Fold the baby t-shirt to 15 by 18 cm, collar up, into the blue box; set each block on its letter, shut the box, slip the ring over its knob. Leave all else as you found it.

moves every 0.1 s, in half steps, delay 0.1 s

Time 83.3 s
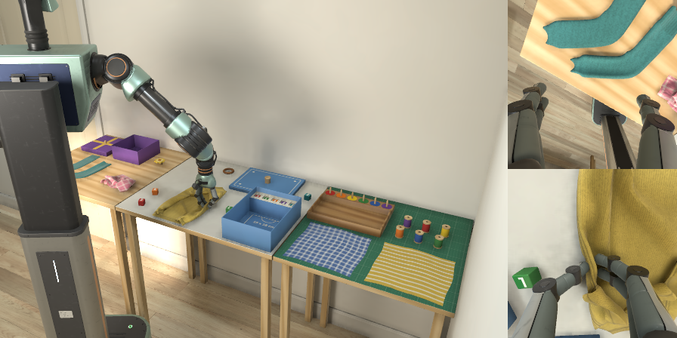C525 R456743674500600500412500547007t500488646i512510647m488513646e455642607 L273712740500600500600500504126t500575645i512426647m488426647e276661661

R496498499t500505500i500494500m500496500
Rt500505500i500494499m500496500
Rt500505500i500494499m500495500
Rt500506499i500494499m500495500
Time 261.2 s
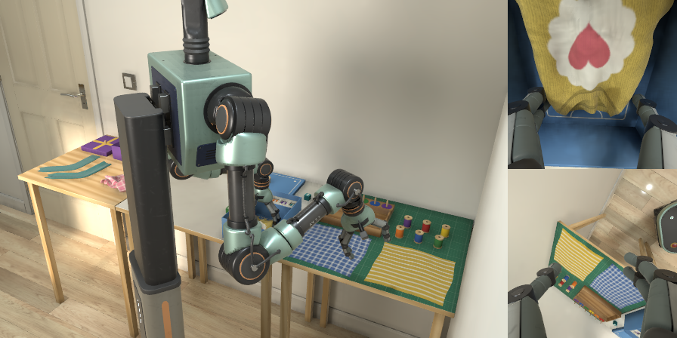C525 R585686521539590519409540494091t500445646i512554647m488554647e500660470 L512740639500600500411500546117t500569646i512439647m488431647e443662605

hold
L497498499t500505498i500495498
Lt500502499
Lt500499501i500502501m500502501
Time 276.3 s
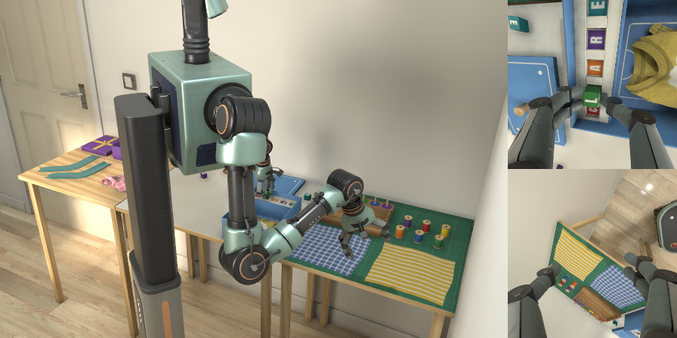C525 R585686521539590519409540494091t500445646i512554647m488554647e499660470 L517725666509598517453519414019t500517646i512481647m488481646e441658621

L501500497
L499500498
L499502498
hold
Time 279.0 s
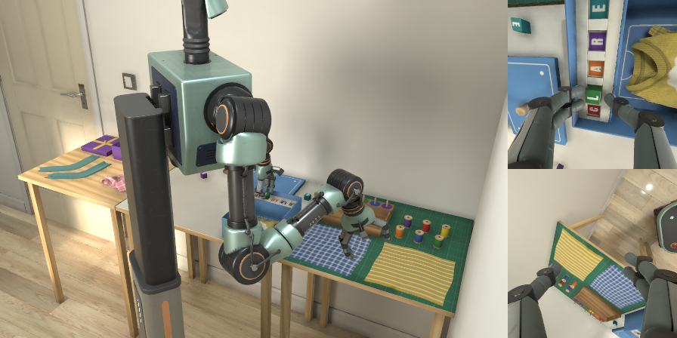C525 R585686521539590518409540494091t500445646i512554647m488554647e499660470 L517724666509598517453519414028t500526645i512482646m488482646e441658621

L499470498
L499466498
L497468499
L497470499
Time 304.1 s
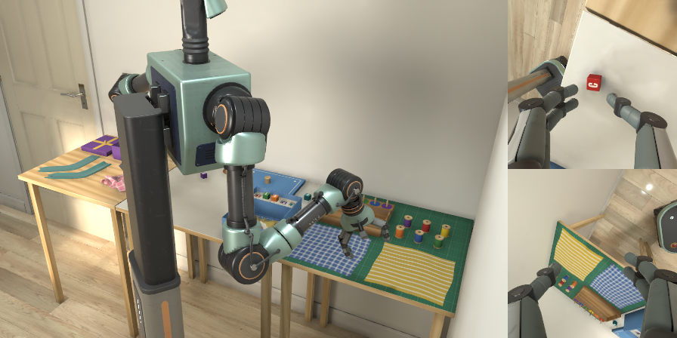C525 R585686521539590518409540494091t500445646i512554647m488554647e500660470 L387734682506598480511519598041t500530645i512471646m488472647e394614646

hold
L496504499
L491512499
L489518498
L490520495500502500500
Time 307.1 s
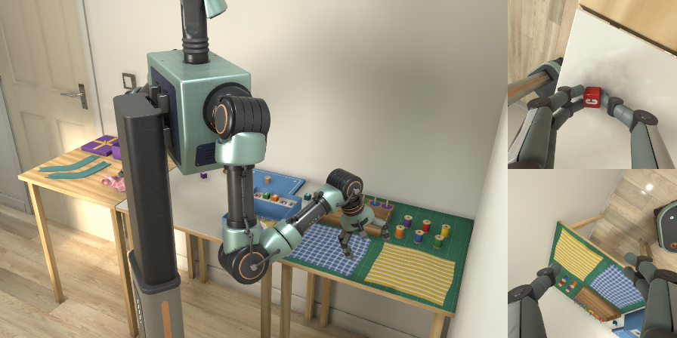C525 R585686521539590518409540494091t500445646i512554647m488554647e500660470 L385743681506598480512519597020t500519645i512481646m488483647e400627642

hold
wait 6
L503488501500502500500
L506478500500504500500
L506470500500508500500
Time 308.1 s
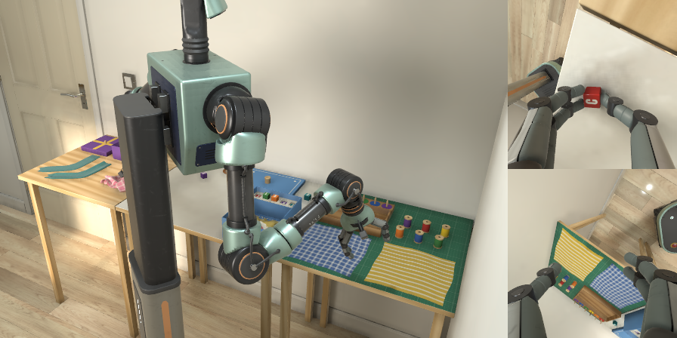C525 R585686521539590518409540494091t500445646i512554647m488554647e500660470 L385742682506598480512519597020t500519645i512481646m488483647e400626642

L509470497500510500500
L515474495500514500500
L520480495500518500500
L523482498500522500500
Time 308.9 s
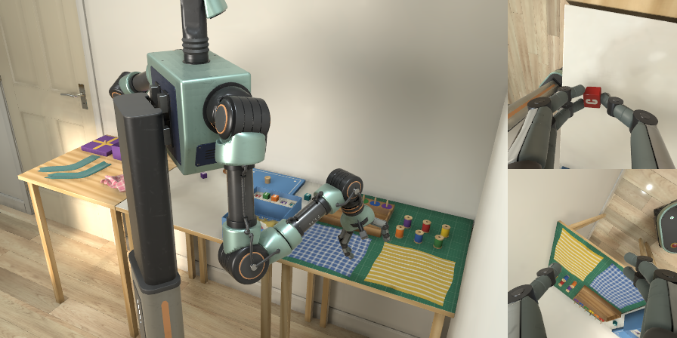C525 R585686521539590518409540494091t500445646i512554647m488554647e500660470 L393734681501598479536519591020t500519645i512481646m488483647e394611648

L547486496500536500500
L550488497500538500500
L551488499500538500500
L551488499500538500500
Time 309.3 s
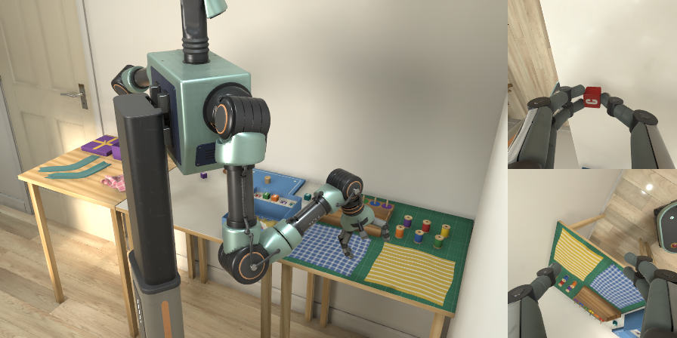C525 R585686521539590518409540494091t500445646i512554647m488554647e500660470 L402731681495598480558519579020t500519645i512481646m488483647e396607652

L547488500500538500500
L546488498500538500500
L545486501500538500500
L547486500499538498500
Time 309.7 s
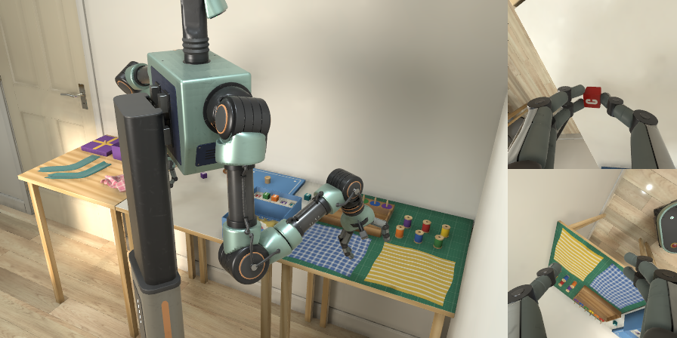C525 R585686521539590518409540494091t500445646i512554647m488554647e500660470 L412729682490598482577520560020t500519645i512481646m488483647e399604655

L546488503499538498500
L545488501500538500500
L543488502502538499500
L543488502502540499500
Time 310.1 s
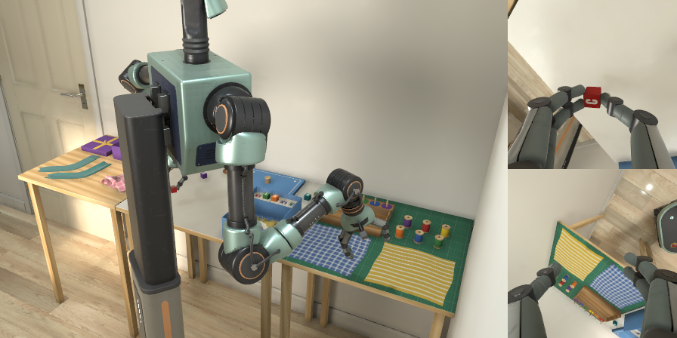C525 R585686521539590518409540494091t500445646i512554647m488554647e500660470 L421727683486598485591519537020t500519645i512481646m488483647e401604657

L543490502500540500500
L545490501500538500500
L546490503500538500500
L543488502500538500500
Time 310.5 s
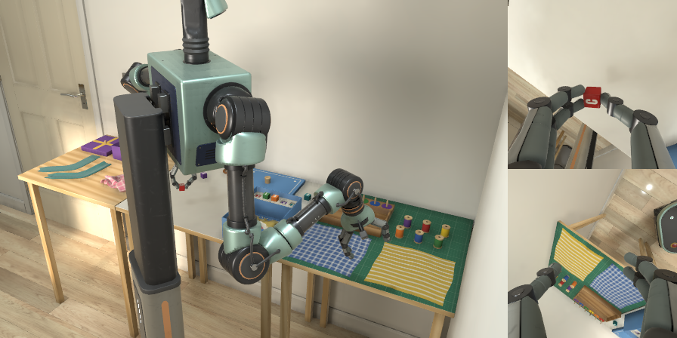C525 R585686521539590518409540494091t500445646i512554647m488554647e500660470 L430725683482598490598519510020t500519645i512481646m488483647e402606657

L542490500500538500500
L542490500502538499500
L544490499502538499500
L544488499500538500500
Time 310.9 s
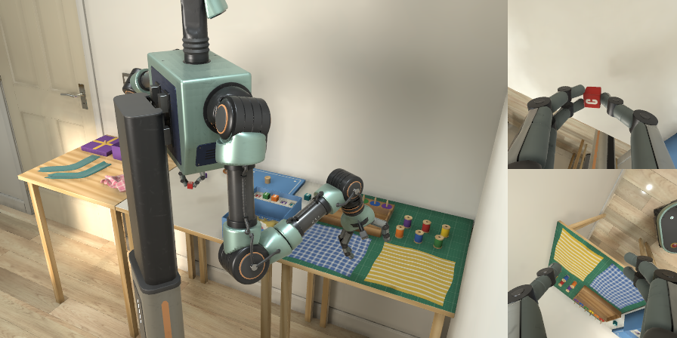C525 R585686521539590518409540494091t500445646i512554647m488554647e500660470 L439724684480598495597519483020t500519645i512481646m488483647e403611656

L545490497499538498500m500511496
L543490495500538500500
L542490493500538500500
L545488495500538500500
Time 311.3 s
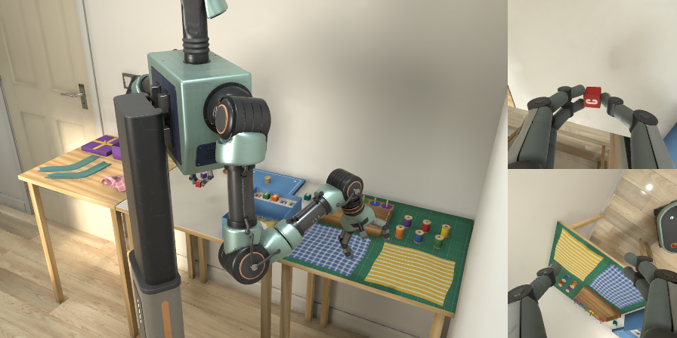C525 R585686521539590518409540494091t500445646i512554647m488554647e500660470 L449722684479598501589519458020t500519645i512481646m488483647e404617654

L544488493500538500500
L544488493500538500500
L546488492502540499500
L546486492502540499500
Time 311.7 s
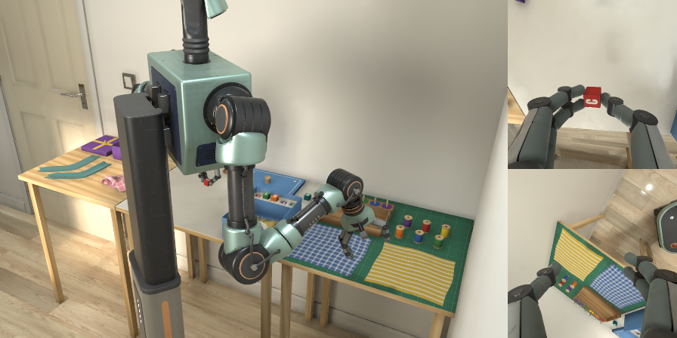C525 R585686521539590518409540494091t500445646i512554647m488554647e500660470 L458720684480598506574519435020t500519645i512481646m488483647e407624651

L545486490500538500500
L545486490500538500500
L545488490500538500500
L545490488499538498500
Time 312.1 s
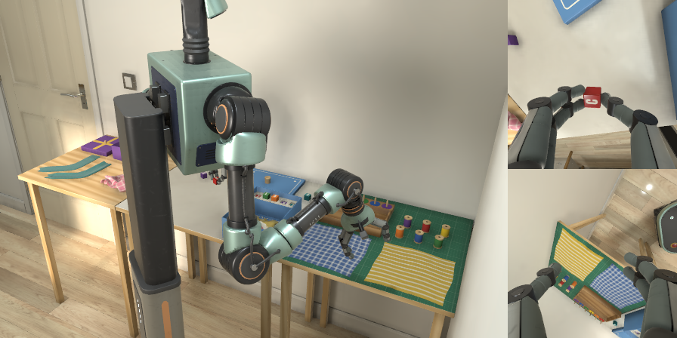C525 R585686521539590518409540494091t500445646i512554647m488554647e500660470 L468717683482598512553519417020t500519645i512481646m488483647e410630648

L547490488499538498500
L547490488500538500500
L547490488500538500500
L548490485500538500500
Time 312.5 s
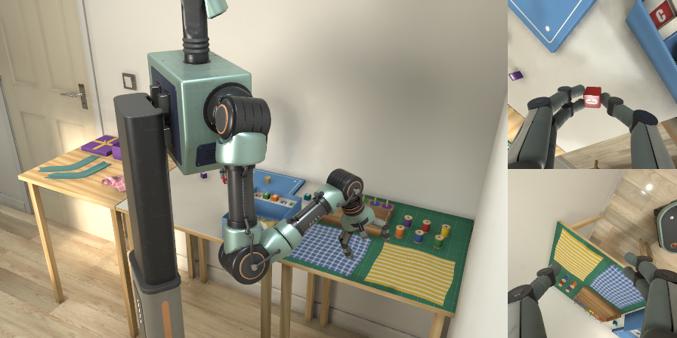C525 R585686521539590518409540494091t500445646i512554647m488554647e500660470 L477716681486598516529519406020t500519645i512481646m488483647e414637644

L547492483502538499500
L549496483502538499500
L551498482500540500500
L552498479500538500500
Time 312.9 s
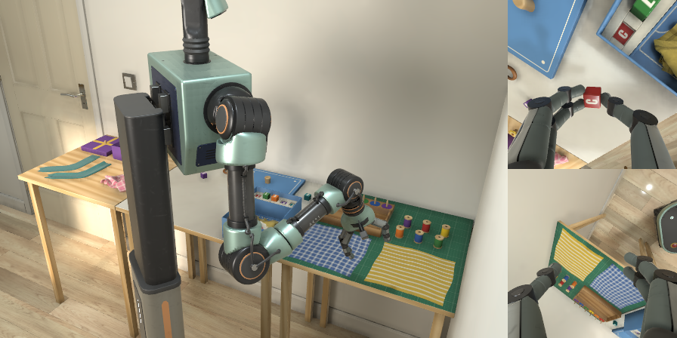C525 R585686521539590518409540494091t500445646i512554647m488554647e500660470 L488715678491598519502519402020t500519645i512481646m488483647e420644638

L555500476500538500500
L553500475500534500500
L551502476500534500500
L544502480500530500500
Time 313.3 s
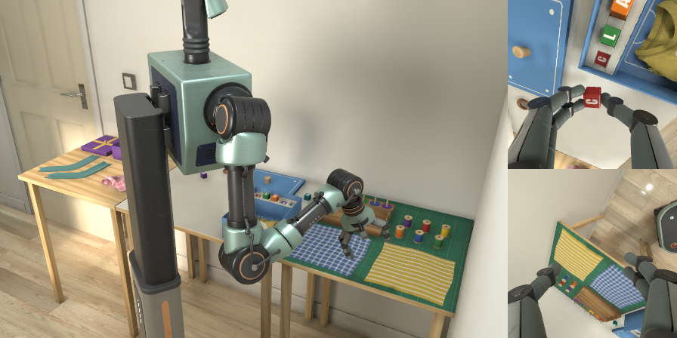C525 R585686521539590518409540494091t500445646i512554647m488554647e500660470 L499715674496598520476519405020t500519645i512481646m488483647e428651631

L536506483499528498500
L528514488501520497500
L521524493502514499500
L513528495500508500500
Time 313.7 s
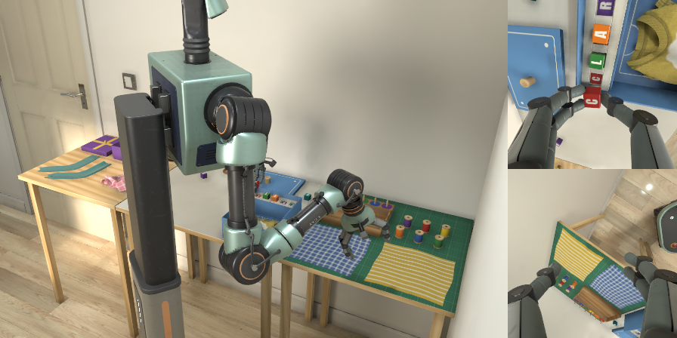C525 R585686521539590518409540494091t500445646i512554647m488554647e500660470 L508717670501598521458519411020t500519645i512481646m488483647e434655626

L506530498
L498528501
L496522499
L497512499
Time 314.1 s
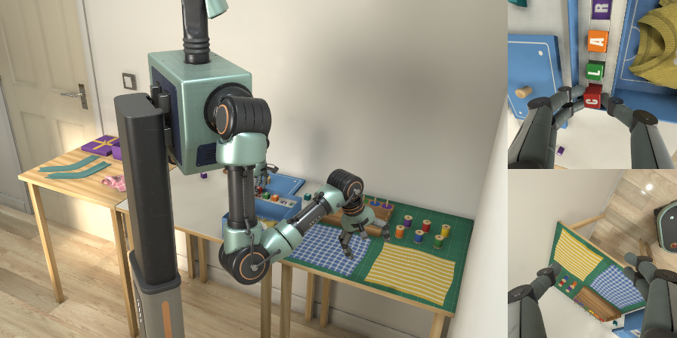C525 R585686521538590518409540494091t500445646i512554647m488554647e499660470 L510723670501598520455519413020t500519645i512481646m488483647e438657624

hold
hold
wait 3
L496498501
hold
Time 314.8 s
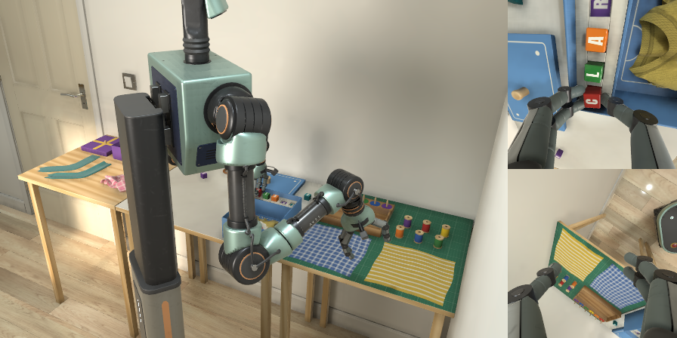C525 R585686521539590518409540494091t500445646i512554647m488554647e500660470 L510725670502598520455519413020t500519645i512481646m488483647e438657623

hold
hold
L499498498500506500500
L499498498500512500500
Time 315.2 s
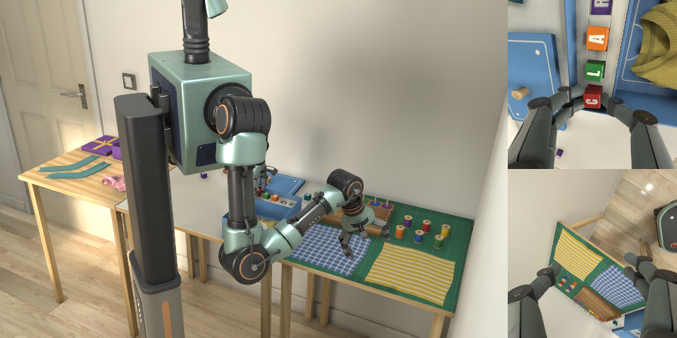C525 R585686521539590518409540494091t500445646i512554647m488554647e500660470 L509725671502598521455519413020t500519645i512481646m488483647e438657623

L500500500500514500500
L499500498500514500500
hold
hold
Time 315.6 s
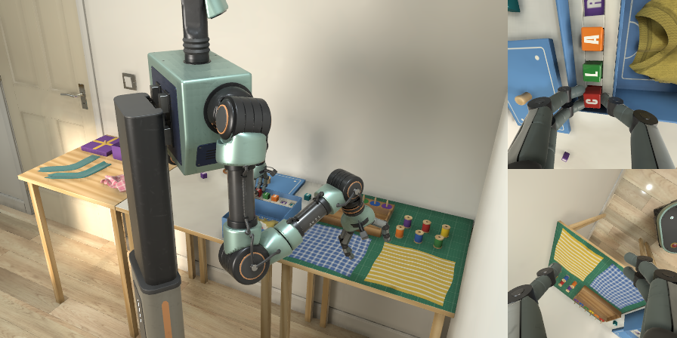C525 R585686521539590518409540494091t500445646i512554647m488554647e500660470 L510725671503598520447519417020t500519645i512481646m488483647e437657624

L498498501
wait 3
L499500498
L499502498
L499504498
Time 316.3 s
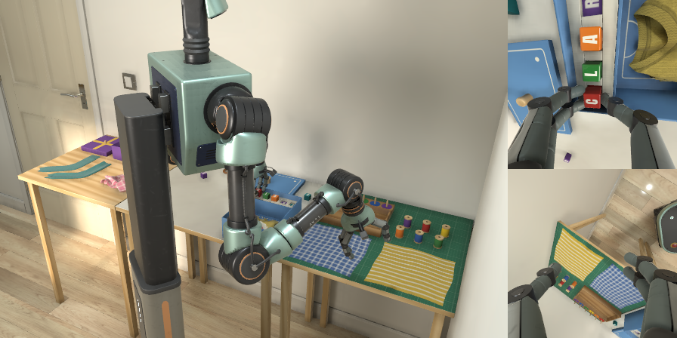C525 R585686521539590518409540494091t500445646i512554647m488554647e500660470 L509725671503598520446519418020t500519645i512481646m488483647e437657624

hold
L497502499
L497498499
hold
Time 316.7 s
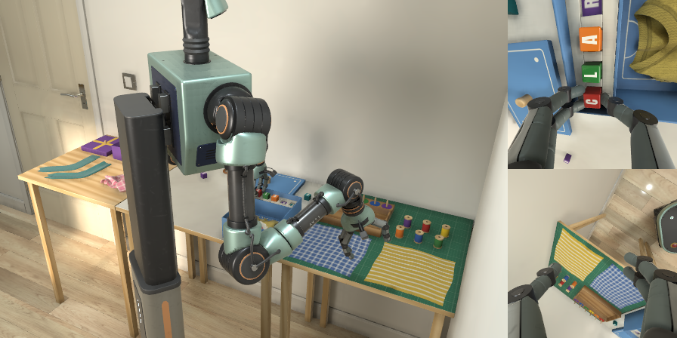C525 R585686521539590519409540494091t500445646i512554647m488554647e500660470 L510726671504598520446519418020t500519645i512481646m488483647e437657624

hold
hold
hold
hold
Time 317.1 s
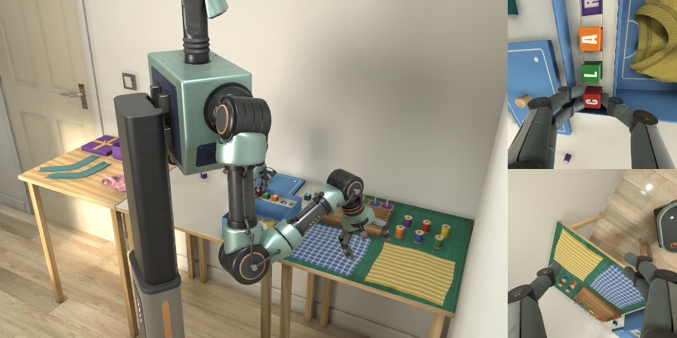C525 R585686521539590518409540494091t500445646i512554647m488554647e500660470 L509726671503598520446519418020t500519645i512481646m488483647e437657624

L499500498
L499500496
L497502497
hold
hold
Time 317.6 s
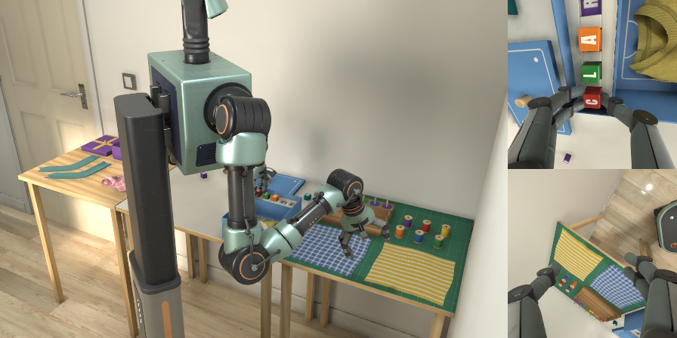C525 R585686521539590518409540494091t500445646i512554647m488554647e500660470 L509726670504598520446519418020t500519645i512481646m488483647e437657623

hold
Lt500506500i500501500m500501500
Lt500505499i500501500m500501500
Li500499500
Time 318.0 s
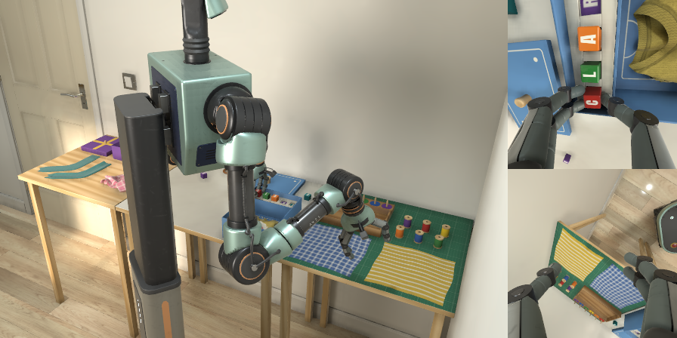C525 R585686521539590518409540494091t500445646i512554647m488554647e500660470 L509726670504598520446519418022t500521645i512481646m488483647e437657623

Lt500504499i500499500m500500499
L499498498t500506499i500499500m500499500
L499498498502502499500t500506500i500501500m500499500
Lt500504501i500501500
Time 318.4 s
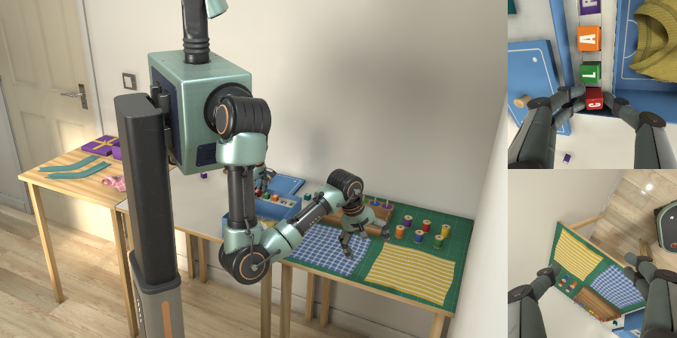C525 R585686521539590518409540494091t500445646i512554647m488554647e500660470 L509726670503598520446519418027t500526644i512481646m488483646e437657623

L497500499500500500500t500501502
Lt500497502
Lt500497502
Lt500497502m500501500
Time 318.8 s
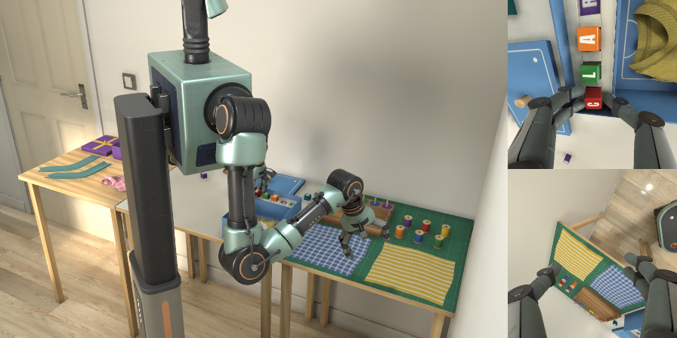C525 R585686521539590519409540494091t500445646i512554647m488554647e500660470 L509726670503598520446519418026t500525645i512482646m488483646e437657623

L500500500
Lt500500501
L500498500t500502499
L498496501t500504498
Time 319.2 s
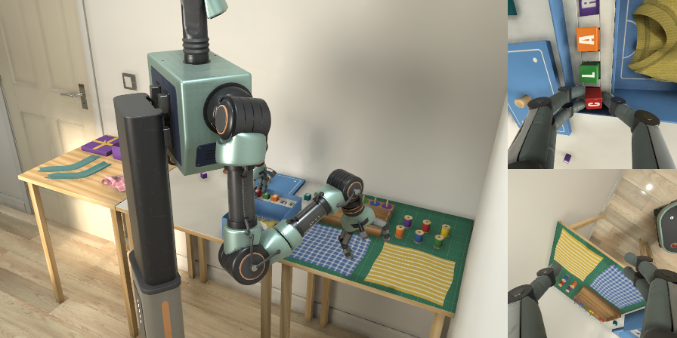C525 R585686521539590519409540494091t500445646i512554647m488554647e500660470 L509726670503598520446519418024t500523646i512482646m488483646e437657623

L498490501
L498484501
L497478499t500500501
L497472499
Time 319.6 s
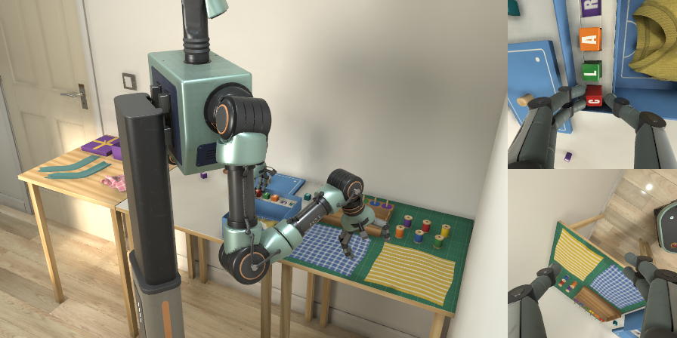C525 R585686521538590518409540494091t500445646i512554647m488554647e500660470 L509724670503598520446519418027t500527645i512482646m488483646e436657624

L499468498
L500466500
L500468500
L499472498
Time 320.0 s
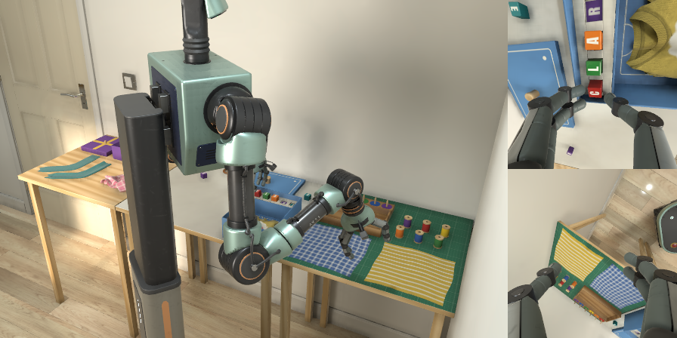C525 R585686521539590518409540494091t500445646i512554647m488554647e499660470 L509719670504598521446519418027t500526646i512482646m488484646e435656625

L497482499
hold
hold
hold
L500498500t500505500i500489500m500487500
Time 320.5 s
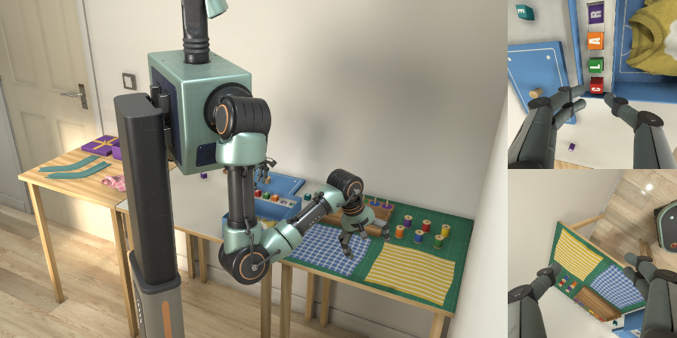C525 R585686521539590518409540494091t500445646i512554647m488554647e500660470 L509715670504598521446519418027t500526646i512482646m488484646e434655627

L501498502499498498500t500508500i500485500m500483500
L503498503499496496500
L505500507498494494500i500493500
L507500508498494494500
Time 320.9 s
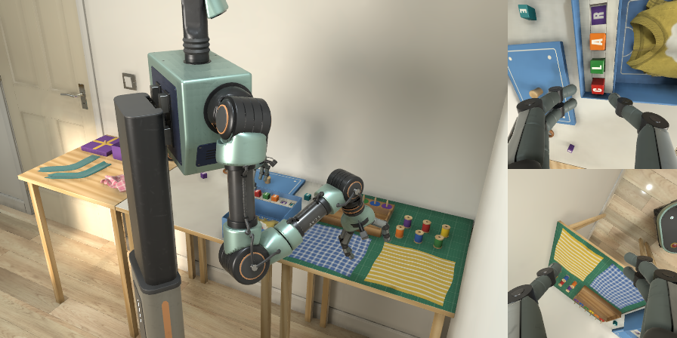C525 R585686521539590518409540494091t500445646i512554647m488554647e500660470 L510715671505598520448519417048t500533646i512468646m488468647e434655627

L507500508498494494500
L507500508496494495500
L507500508496494495500
L512500509499494496500
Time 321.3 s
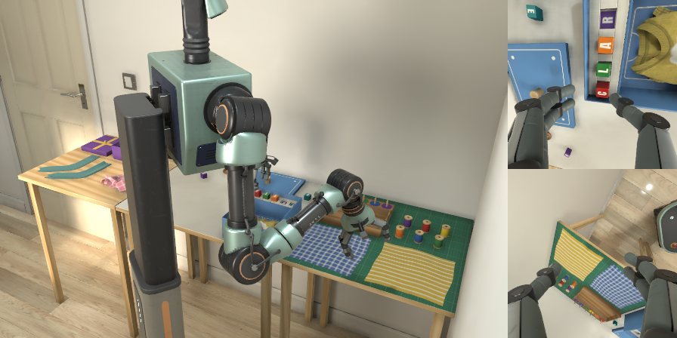C525 R585686521539590518409540494091t500445646i512554647m488554647e500660470 L512715673507598518452519414050t500534646i512467646m488467647e435654629

L513502508499496496500
L516504509
L516504509
L515506505
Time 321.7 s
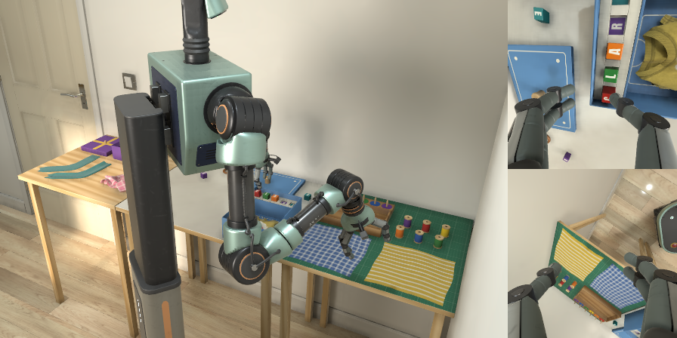C525 R585686521539590518409540494091t500445646i512554647m488554647e499660470 L515716675509598517454519413050t500534646i512467646m488467647e437654630

L510510503
L503514501
L500514500
L499514498
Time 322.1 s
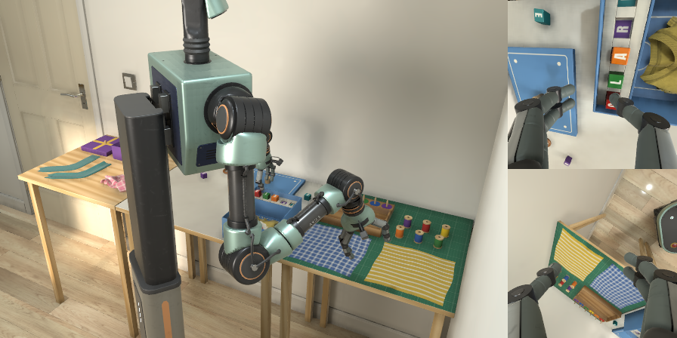C525 R585686521539590518409540494091t500445646i512554647m488554647e499660470 L517719676509598517454519413050t500534646i512467646m488467647e441655630

L499510498
L497506499
hold
hold
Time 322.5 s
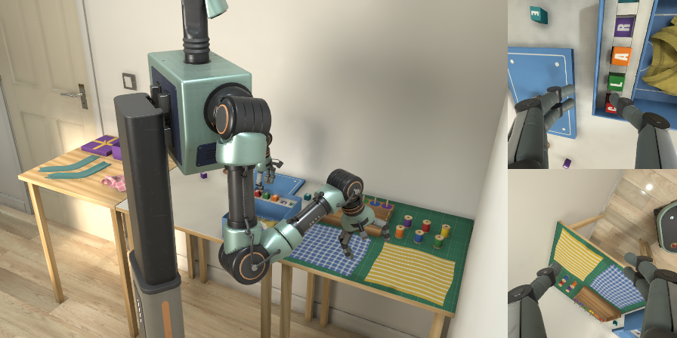C525 R585686521539590518409540494091t500445646i512554647m488554647e499660470 L517721676509598517454519413050t500534646i512467646m488467647e442655629

hold
L497502499
L498506501
L498508501
L500508500
